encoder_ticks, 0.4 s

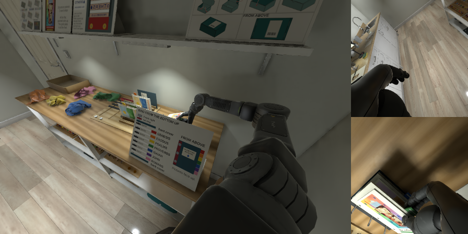R joints 34 80 -43 86 101 -58 148, 477 -487 117, 78 46 -42, -40 -14 -91, 0, tips 15 40 124, 24 55 126, 5 55 125, -10 43 56, -22 42 51. L joints 98 94 -59 141 84 -105 70, 276 380 343, 0 0 -100, -87 -50 0, 96, tips 15 12 123, 21 -106 124, 4 -106 125, -13 -107 122, -28 -104 102. Torso joints 375. Base. Head -43 39. Camera 53 -60 619, 57 -53 -62, -68 -73 0
2431,2959,1560,3027,3194,1394,3736,0,15,40,124,24,55,126,5,55,125,-10,43,56,-22,42,51,3163,3116,1380,3651,2998,849,2850,96,15,12,123,21,-106,124,4,-106,125,-13,-107,122,-28,-104,102,375,0,0,2048,1557,2486

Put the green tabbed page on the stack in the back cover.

2378,2983,1563,3046,3252,1508,3687,0,16,59,116,21,44,121,5,48,121,-10,43,56,-21,41,51,3163,3116,1380,3651,2998,849,2850,96,15,12,123,21,-106,124,4,-106,125,-13,-107,122,-28,-104,102,375,0,0,2048,1559,2486
